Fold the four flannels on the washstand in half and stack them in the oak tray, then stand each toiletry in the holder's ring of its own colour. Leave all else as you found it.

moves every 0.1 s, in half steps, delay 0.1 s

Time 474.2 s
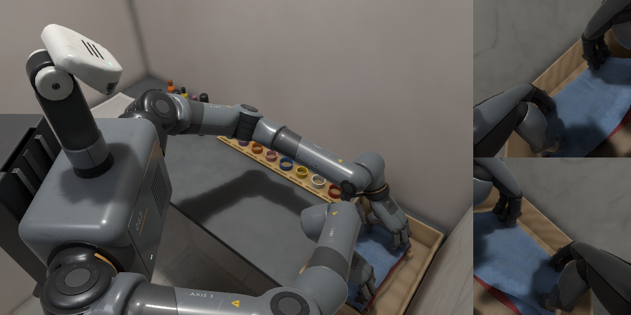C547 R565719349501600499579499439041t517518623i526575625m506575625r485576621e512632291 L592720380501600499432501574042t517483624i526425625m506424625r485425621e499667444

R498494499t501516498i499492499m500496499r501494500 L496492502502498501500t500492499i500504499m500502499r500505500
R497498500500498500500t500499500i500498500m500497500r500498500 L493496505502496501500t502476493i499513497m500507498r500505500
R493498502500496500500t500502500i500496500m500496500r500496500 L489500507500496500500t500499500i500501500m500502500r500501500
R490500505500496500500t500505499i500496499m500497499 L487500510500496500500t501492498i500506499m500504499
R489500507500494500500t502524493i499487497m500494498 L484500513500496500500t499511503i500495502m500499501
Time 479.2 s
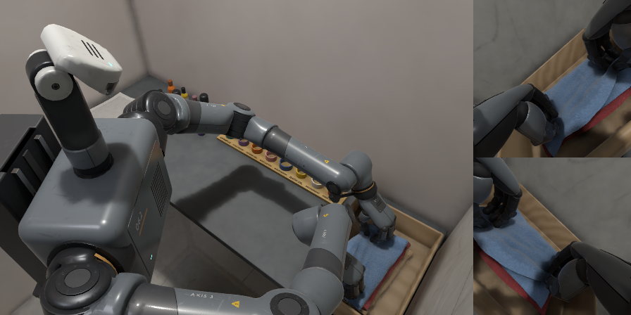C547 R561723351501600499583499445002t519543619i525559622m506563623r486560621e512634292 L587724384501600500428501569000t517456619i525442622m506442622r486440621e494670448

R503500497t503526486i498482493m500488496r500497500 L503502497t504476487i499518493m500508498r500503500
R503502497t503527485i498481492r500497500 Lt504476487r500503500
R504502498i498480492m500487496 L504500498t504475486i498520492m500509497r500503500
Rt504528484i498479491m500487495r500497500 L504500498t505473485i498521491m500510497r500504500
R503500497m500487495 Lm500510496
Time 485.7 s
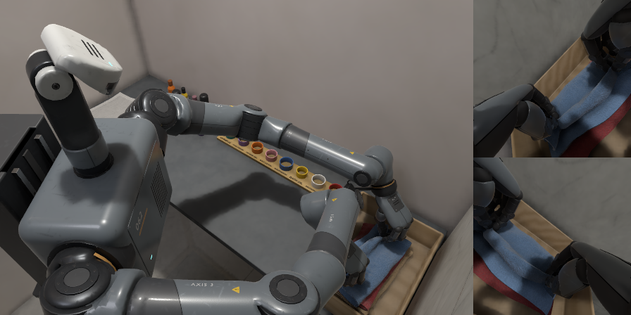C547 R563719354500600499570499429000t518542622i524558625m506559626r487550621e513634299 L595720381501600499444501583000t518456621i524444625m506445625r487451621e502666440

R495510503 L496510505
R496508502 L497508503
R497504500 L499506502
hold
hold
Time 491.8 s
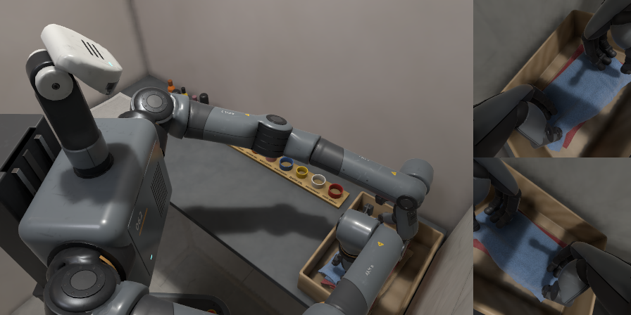C547 R561718356468587538561550438026t517526623i525568624m506568624r486568621e510641284 L593719384468587538452450573025t516474624i525432624m506432625r486432621e516652412

R500490500498498499500 L499490502498500499500
R498484499495498496500 L500484500495498496500
R498480499494498495500 L499480502494498495500
R498476499494498495500 L496474502494498495500
R498470499492498494500 L495470503492498494500
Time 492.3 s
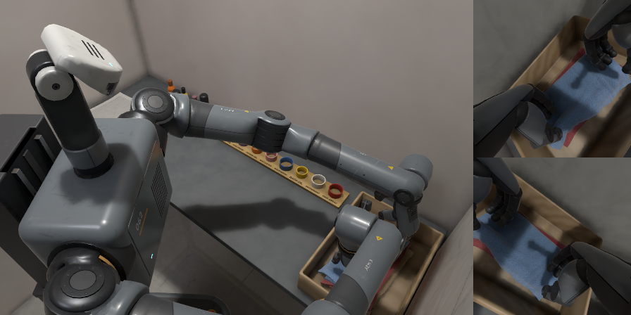C547 R561713356470589534564545438026t517526623i525568624m506568624r485569621e510638283 L592714384470589535450455574026t516474624i525432624m506432625r486432621e515653419

R496468499491498492500 L495468503491496492500e491498550
R496468499491498492500t500498500i500501500m500502500r500502500 L493468502491496492500t500502500i500498500m500498500r500498500
R496468499491496492500 L493468502491496492500
R495470496491496492500t500497500i500503500m500503500r500503500 L492470503491496492500
R493472496491496492500t500497500i500503500m500503500 L490470502491496492500t500503500i500497500m500497500r500497500
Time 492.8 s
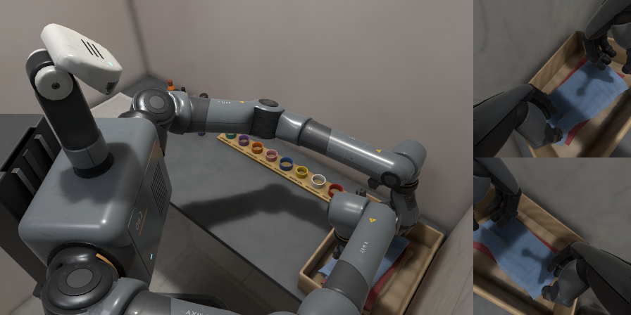C547 R560705355476594526568535436029t517524623i526570624m506570624r485571621e511631283 L591706384476594526444465575029t516476624i526430624m506430625r485430621e512653432

R491470498492496491500t500497500i500503500m500503500r500502500 L486472501491496492500i500498500m500498500
R488470498492496491500t500496500i500504500m500504500r500503500 L484472500491498492500t500505500i500496500m500496500r500496500
R485472495491496492500 L483472501491498492500t500502500i500498500m500498500r500498500
R484472494491496492500t500496500i500504500m500504500r500504500 L482472500491496492500t500505500i500495500m500495500r500495500
R483472496491496492500i500502500m500502500 L477474499491496492500t500502500i500498500m500498500r500498500
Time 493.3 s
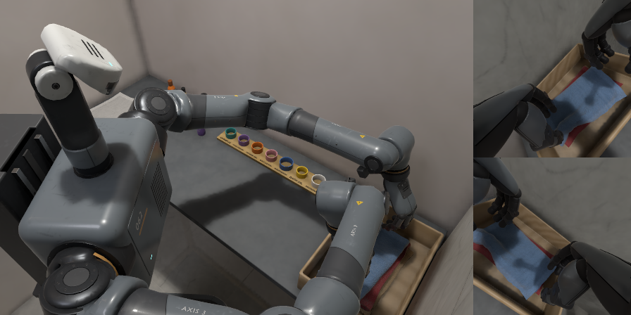C547 R557698354482597518573525436038t516520623i526574625m506574624r485574621e510625282 L587699384483597518440475576037t516480624i526427624m506426625r485426621e507654442

R480474496491496492500t500495500i500504500m500504500r500505500 L476474498492496491500t500505500i500495500m500495500r500495500
R478474495492498491500t500497500i500502500m500502500r500502500 L474474499492496491500t501502500i500499500m500499500r500499500
R475476495492496491500t500495500i500505500m500505500r500505500 L473476501492496494500t501506500i500495500m500495500r500495500
R475476495491496492500t500498500i500502500m500502500r500502500 L472478499492496494500t500502500i500498500m500499500r500498500
R473476495491496492500t500495500i500505500m500505500r500505500 L470476498491496492500t500506500i501494500m500494500r499494500
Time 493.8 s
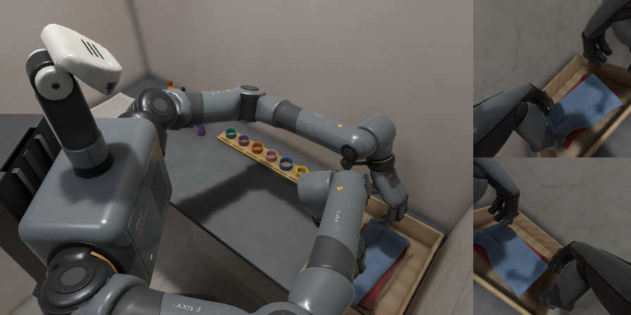C547 R551691352490599510577514437049t516514623i527579625m506580624r484580621e510619281 L581692383490599510436486575048t517485624i526421625m506421625r485421621e500656451

R471478494494496492500t500498500i500502500m500502500r500502500 L467478498491496492500t500502500i500498500m500498500r500498500
R471480494494496492500t500496500i500503500m500503500r500503500 L467480498494496492500t500504500i500496500m500496500r500496500e474494533
R471482494492496494500i500502500m500502500r500502500 L469482497494496492500e475496529
R475484495494498495500 L473484498494498495500
R480488496495498496500 L476488498495498496500
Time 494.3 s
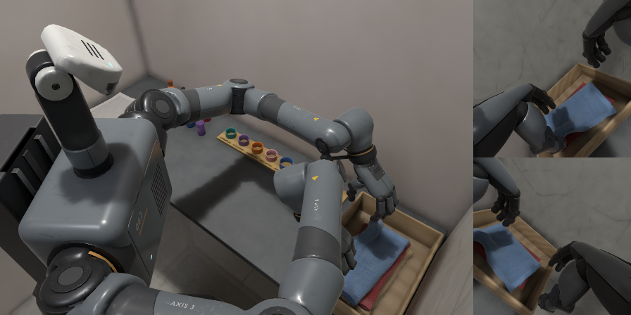C547 R544686350497600503579504439057t516510623i527583625m506584624r484584621e509614280 L572687382497600503433496574057t517490624i527416625m506417625r484416621e493656459

R485492495495498496500 L483492499497498497500
R490494497 L488494498497498497500
R496496499498500499500 L493498499
hold
hold
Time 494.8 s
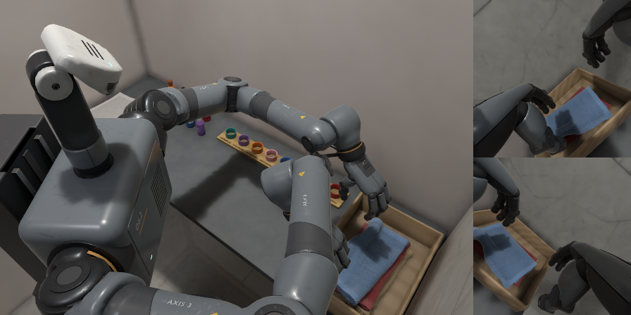C547 R541684350500600500580500440058t516509623i527584625m506584624r484584621e508612280 L569685382500600500431500573058t517490624i527416625m506416625r484416621e490656461

hold
R502502501t501507500i499494500m500495500r500495500 L503502500t500497500i500502500m500501500r500503500
R506504502t501512500i499489500m500489500r501489500 L507504501t501487499i499507500m500504499
R510508503t500513500i499488500m500488500r501488500 L510506503500502500500t500496500i500502500m500501500
R515510505500502500500t500503500i500496500m500496500r501494500 L513510503t501486498i499508499m500505499
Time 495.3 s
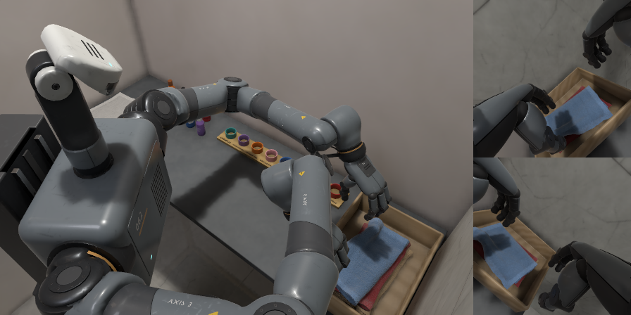C547 R542685350500600500580500440043t517517624i526576625m506577624r485577621e509613281 L570686382500600501432499573048t517484624i527420625m506418624r484418621e491656461

R517512504t501509498i500495499m500498499r500495500 L514512502500502500500t500505500i500499500m500500501
R519514506500502500500t500499500i500498500m500498500 L519514503500502500500i500498500
R522516508t500502500i500496500m500496500r500497500 L520516504498502499500
R523518509500502500500t499501501m500496501 L522518505498504499500m500500499
R523520509500504500500t501514497i499493498m500497499 L522522505m500500499
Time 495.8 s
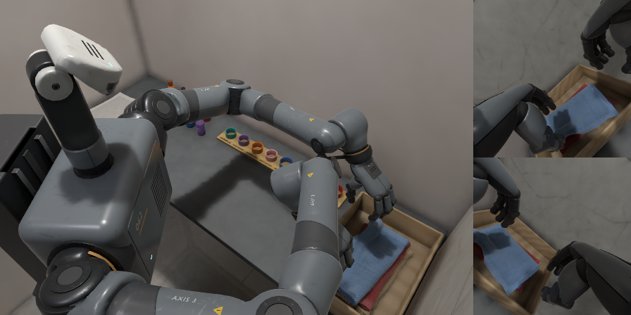C547 R547688352500600500579500439032t517522623i526570624m506571624r485570621e510616285 L575689383500600500433500574051t517487623i527419624m506419625r484419621e492658459

R523520507t500501500i500499500m500499500 L520522504500502500500
R523522507500502497500t501506499i500496500m500497500 L520522504500502500500
R520522507500504497500t499494502i500503502m500500501 L520520504500504500500
R518522507500504500500i500502500 L517520504
R519522506i500503500 L516520506500502497500
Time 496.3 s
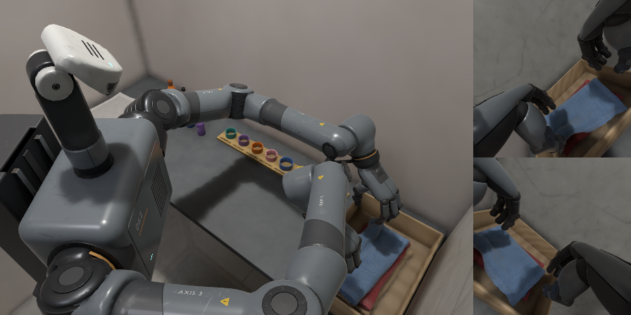C547 R553694354500600500577500436024t517527623i525567625m506568625r485570621e511620289 L580695384499600500436500577052t517487623i527419624m506419624r484419621e495659456

R516524506500502500500 L515522505500504497500
R513524503500504500500 L513524503500504500500
R512524505 L512522502
R510524503500502497500 L510522501500502500500
R507524504500504497500 L507522501498504499500
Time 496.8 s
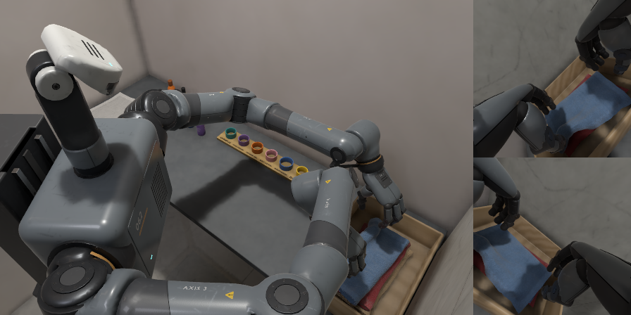C547 R558701355500600500575500434028t517524624i526569624m506569625r485570621e512624293 L584701386500600500437500578052t517487623i527419624m506419624r484419621e496661453

R506524502500504500500 L506522502498504499500
R504526501 L505522504
R502526501 L503522503
R502526501 L502524501
R502526501 L502524501
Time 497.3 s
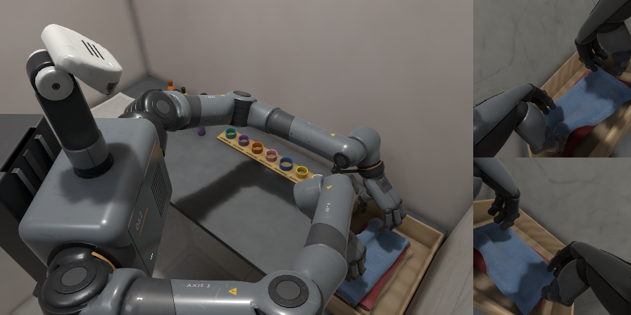C547 R559708356500600499574499433028t517524624i526569624m506569625r485570621e513628295 L586708386501600499439501579052t517487623i527419624m506419624r484419621e495663452

R500528503 L502524501
R502528501 L502524501
R500530500e499524502 L500526500
R500530500 L500524500
R500526500 L500522500
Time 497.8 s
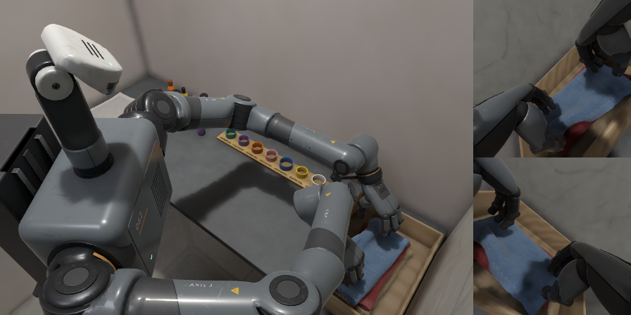C547 R559716356500600499574499433028t517524624i526569624m506569625r485570621e513633297 L586714386500600499439501579052t517487623i527419624m506419624r484419621e495665451

R500524500 L500520500
R499520502 L500516500
R500516500 L500512500
R500512500 L500510500
R498508499 L500508500
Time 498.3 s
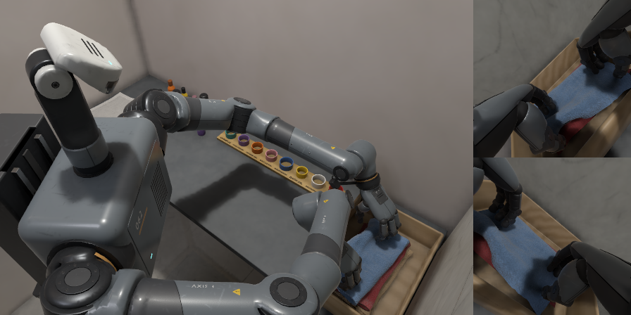C547 R560721356501600499574499433028t517524624i526569624m506569625r485570621e512636298 L586719386501600499439501579052t517487623i527419624m506419624r484419621e495667450

R498504499
R500502500
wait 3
Rm500501500 L500500500
R500502500t500501500r500499500
R500504500 L500502500
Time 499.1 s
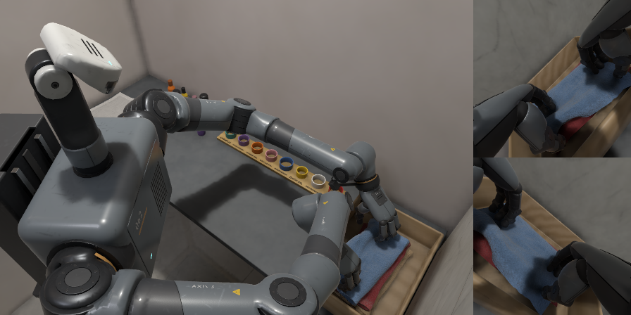C547 R560722356501600499574499433028t517524624i526569624m506569625r485570621e512637299 L586720387501600499439501579052t517487623i527419624m506419624r484419621e495667450

Rt500504499i500499500m500499499r500496500 Lt500499500i500501500r500503500
R501502498t501510497i500496499m500497499r500494500 Lt500490499i500505500m500502500
Rt502520494i499490497m500494498 L501500498t500498500i500502500r500502500
R501502498t503529489i499485495m500491497 Lt500496500i500504500m500505500r500504500
Rt504532484i498481493m500490496 L503500497500502500500t500497500i500504500m500505500r500505500
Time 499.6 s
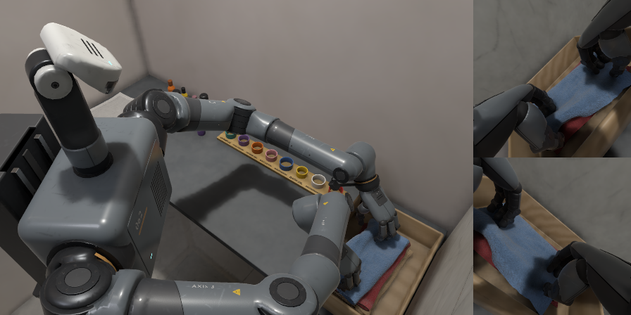C547 R560723356501600499574499433009t518538620i525563623m506565623r486564621e512637299 L586720386501600499439501579045t517482623i526422624m506421624r485421621e495667449

R501500498t503524488i499485495m500491498r500498500 Lt500497500m500505500
Rt504521488i499484494m500492498r500498500 L500498497t500497500i500504500m500505500r500505500
R503500497t504519490r500497500 L501498498t500497500i500504500m500504500r500505500
Ri499483494m500492498r500496500 L501500498i500504500m500504500r500505500
R503500497t503516492i499485495m500493498 L501500498t500497500i500504500m500504500r500505500
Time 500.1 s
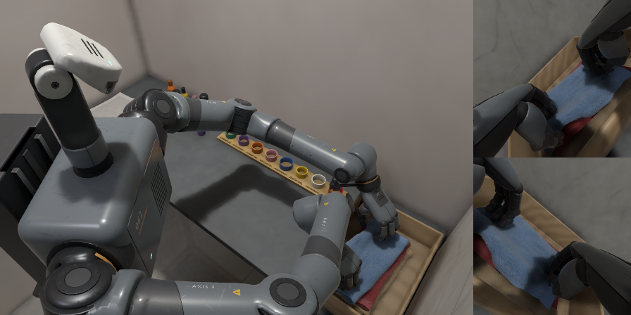C547 R560723356501600499574499433000t517548618i525560623m506560622r486561621e512637298 L587720386501600499440501580034t517479623i526428624m506428624r485429621e495667449

Rt503517492i499484495m500492498r500497500 L501500498t500497500i500504500m500504500r500505500
R501500498t503515493i499486495r500498500 Lt499497500i500504500m500504500r500505500
R501500498t503519491i499484494m500492497r500498500 L501500498t499492500i500504500m500504500r500505500
R503500497t503518492m500492497r500497500 L501500498t500492500i500504500m500504500r500505500
Rt504523488i499482492m500490496 L503500497t500490500i500504500m500504500r500505500
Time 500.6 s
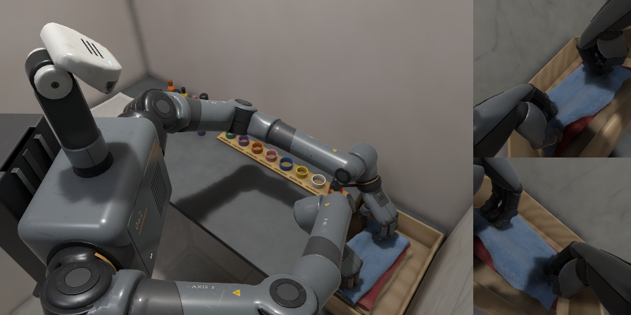C547 R561723355501600499574499433000t517547619i525558624m506559624r487556621e512637298 L587720385501600499440501580020t517471623i525435624m506435624r486437621e496667448

R501502498 Lt500497500i500504500m500504500r500505500
R501502498t505526484i498479491m500488495r500499500 L500500497t500497500i500504500m500504500r500505500
R501502498t505527483i498479490 Lt500497500i500504500m500505500r500505500
R501500498t506528483i498479490m500487494r500499500 L501500498i500504500m500505500r500505500
Rr500498500 Lt500496500i500505500m500505500r500505500
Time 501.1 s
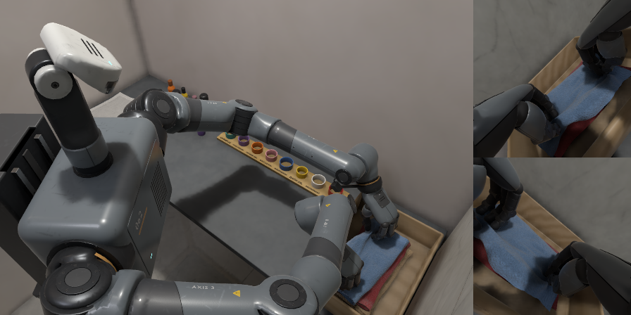C547 R561723355501600499574499433000t517548619i524555623m506558624r487554621e512637298 L587720385501600499440501580008t517465623i525440625m506441624r487444621e496667448

Rt506528483m500487494 Lt500496500i500505500m500505500r500505500
Ri498480490 Lt500496500i500505500m500505500r500505500
Lt500495500i499506500m500505500r500505500
Lt500494500i499506500m500506500
Rm500486494 Li499508498m500507499
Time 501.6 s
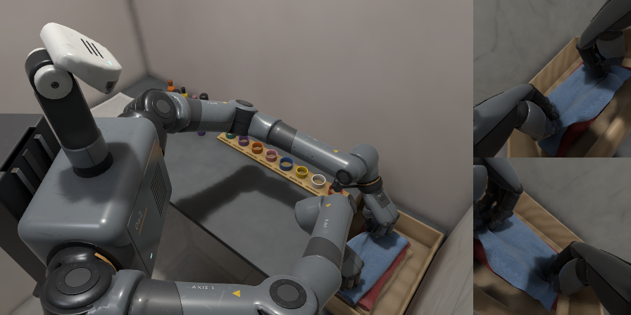C547 R561723355501600499574499433000t516549619i524555623m506558624r487553621e512637298 L588720385501600499440501580001t516463625i524445626m506446626r487451621e496667448

Lt501486496i499510497m500505498
Rt506528482 Lt504468486i498519492m500511494
Ri498480490 Lt507455475i498527487m500515491
Rr500499500 Lt508453473i498529485m500516491
hold
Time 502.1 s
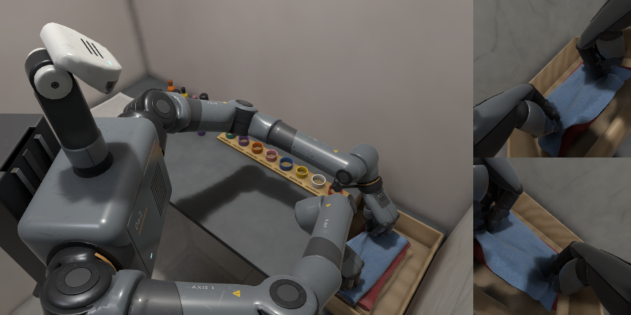C547 R561723355501600499574499433000t516549619i524554623m506558625r487552621e512637298 L587720385501600499440501580000t515461624i524448625m506448626r487452621e496667448

R501500498 L500498500
R501496498 L500496500
R501492498 L500492500500498500500
R500488497 L501490498
R500486497 L501490498
R501486498 L501490498
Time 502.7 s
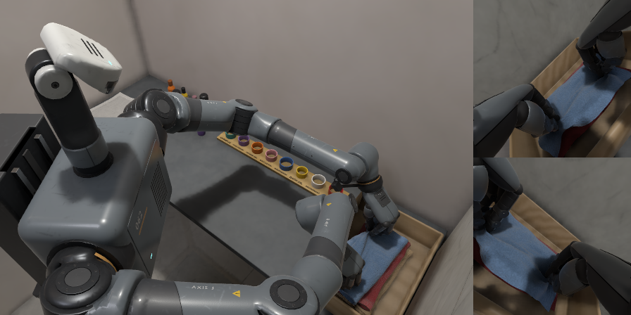C547 R561721354501600499574499433000t516549619i524554623m506558625r487552621e512635297 L588718385501600499439501579000t515460624i524448625m506448626r487452621e496666448

R501486498 L500490500502498501500
R500486500 L500488500
R500486500 L501488498
R500486500 L501488498
R501486498502498501500 L500490497
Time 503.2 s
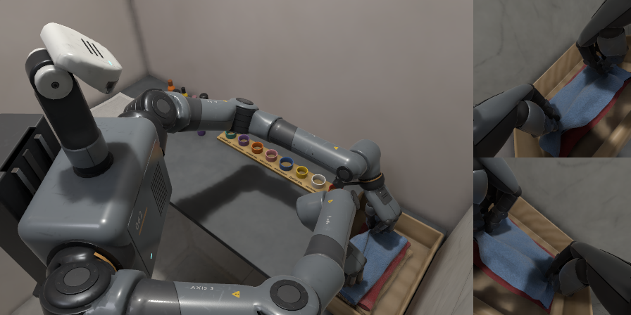C547 R562717354501600499574499433000t516549619i524554623m506558625r487552621e513633296 L588716384500600500438500579000t515460624i524448625m506448626r487453621e497665448

R501488498 L500490497500498500500
R501490498 L501492498
R500492500 L500494500
hold
hold
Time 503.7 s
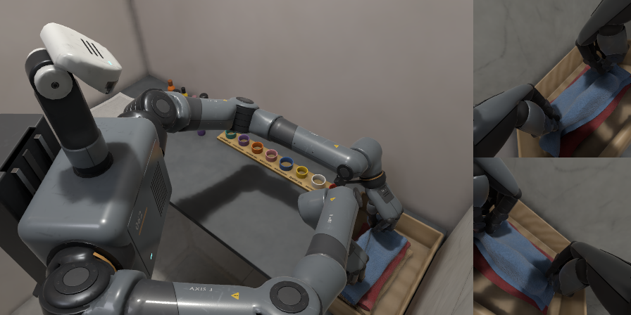C547 R562714354500600500575500433000t516549619i524554623m506558625r487552621e513632295 L588713384500600500438500578000t515460624i524448625m506448626r487453621e497665448

L500500500
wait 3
R501498498 L501498498
L504496495
R501496498 L505496494
R503496497500502500500 L506498492
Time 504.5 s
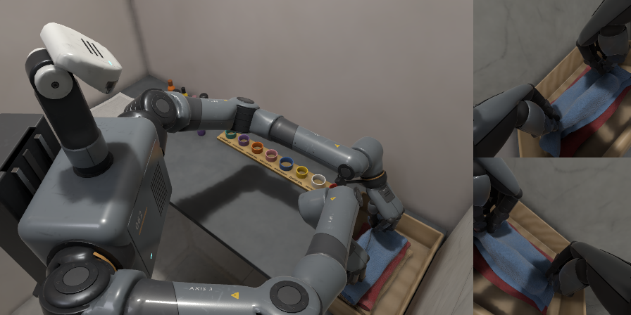C547 R562714354500600500574500433000t516549619i524554623m506558625r487552621e513631295 L589713383500600500438500578000t515460624i524448625m506448626r487453621e498665448

L506498492
R503498497 L508498494
R501498496 L509498492
R501498496 L508498491
R503498497 L508498491
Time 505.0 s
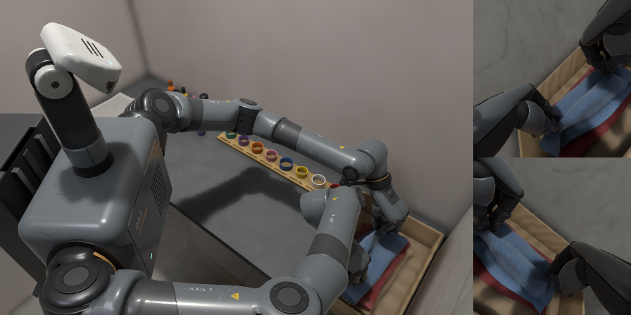C547 R563713353500600500574500433000t516549619i524554623m506558625r487552621e513631294 L591713381500600500438500578000t515460624i524448625m506448626r487453621e500664445

R503498497500502500500 L508500494
R503500497 L507500495501502498500
R503500497 L504500495
R503502497 L504500495
R501504496 L505502494
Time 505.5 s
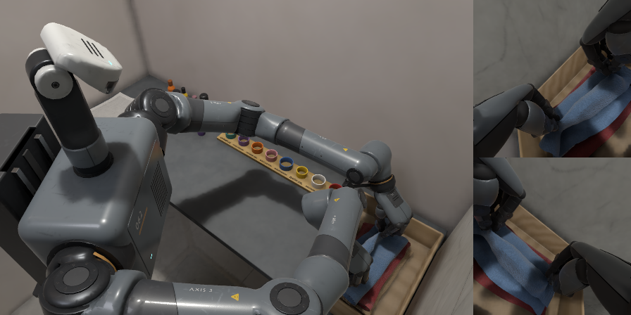C547 R564713352500600500573500432000t516549619i524554623m506558625r487552621e512631294 L593713380501600500438500579000t515460624i524448625m506448626r487453621e501664443

R501504496 L505504494
R503506497500502500500 L504508495
R503508497 L504508498
R501510498 L504510498500502500500
R500510497 L504512495
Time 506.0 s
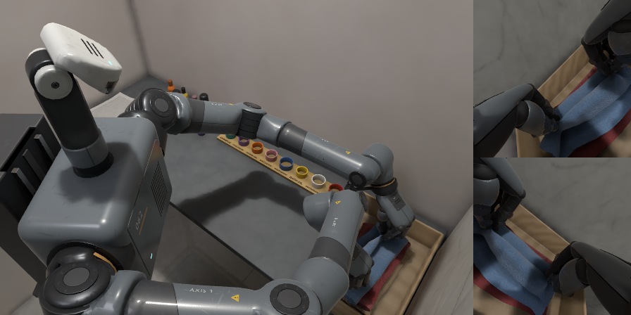C547 R564715352500600500573500431000t516549619i524554623m506558625r487552621e512632294 L594715379500600500439500579000t515460624i524448625m506448626r487453621e502665441

R501512496 L502512494
R501512496 L503512497
R501512498 L501514498
R501512498500502500500 L501516498
R501512498 L501514498
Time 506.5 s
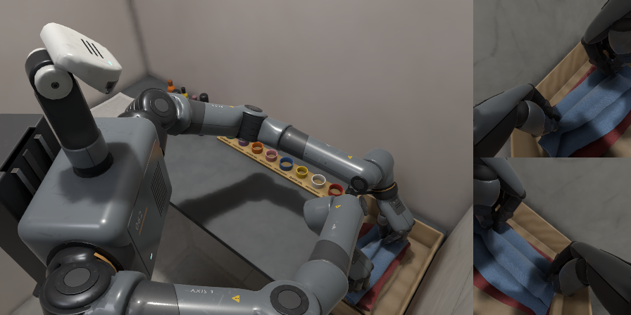C547 R565718351500600500572500431000t516549619i524554623m506558625r487552621e512634295 L595719378500600500439500579000t515460624i524448625m506447626r487453621e502666439

R501512498 L501510498
R500510497 L500508500500502500500
R498506499 L500508500
R500504500
R500502500
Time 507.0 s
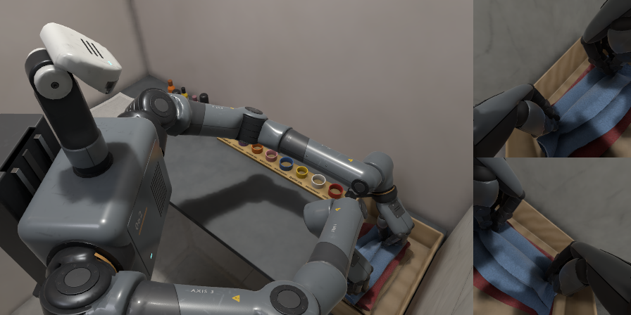C547 R565720351500600500572500431000t516549619i524554623m506558625r487552621e512635295 L595721378500600500440500580000t515460624i524448625m506447626r487452621e502666438

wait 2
Rt506528483
Rt505524486i499484492m500488494r500501500 L499500502t508460478i498524488m500514492r500499500
R499498502t503509496i499493497m500494497r500504500 L497498503t505475489i499514493m500508495r500497500
R497496500t501488503i501506501m500503499r499508499 L497496503500500503500t502498498i500496500m500497498r499492500
R497494500t501486504i500505502m500501500r499507500 L497496503t502499499i500500499m500500498r500495500
